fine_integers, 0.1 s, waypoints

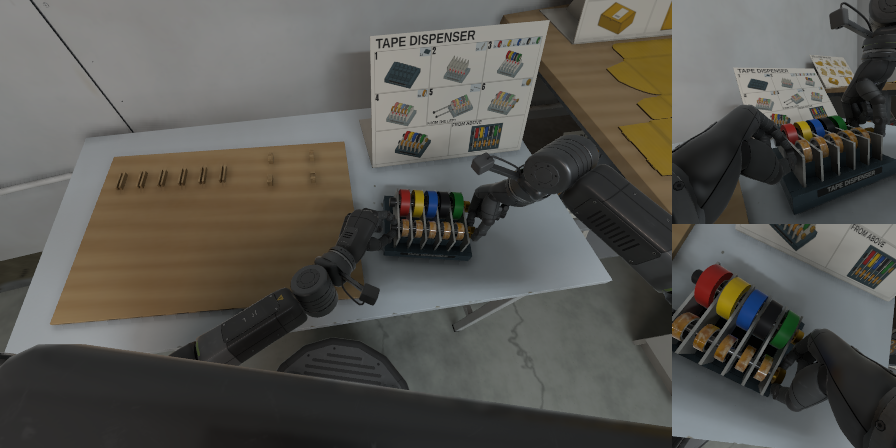R 417 -242 64, -46 12 -88, 89 4 -46, 10, tips 15 28 124, 16 63 125, 7 44 64, -10 41 57, -22 41 52. L 400 -68 69, 48 -65 -59, -79 -3 -61, 2, tips 17 -34 123, 17 -58 125, 7 -44 63, -10 -41 56, -22 -41 51. Base. Head 7 58. Camera 75 8 621, 50 7 -86, 12 -99 -1
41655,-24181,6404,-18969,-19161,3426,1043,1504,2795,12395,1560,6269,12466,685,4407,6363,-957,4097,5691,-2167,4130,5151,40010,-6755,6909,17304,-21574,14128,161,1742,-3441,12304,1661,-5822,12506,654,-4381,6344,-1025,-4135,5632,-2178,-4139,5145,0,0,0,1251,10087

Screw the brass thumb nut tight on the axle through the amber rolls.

41742,-24092,6451,-18790,-18921,3689,0,1675,4262,11998,1738,5112,12123,685,4507,6263,-1057,4197,5591,-2124,4107,5202,40238,-6690,6252,17314,-21826,14550,0,1439,-4353,12028,1754,-4751,12112,653,-4484,6268,-1012,-4329,5552,-2124,-4080,5202,4,42,4,1223,10084
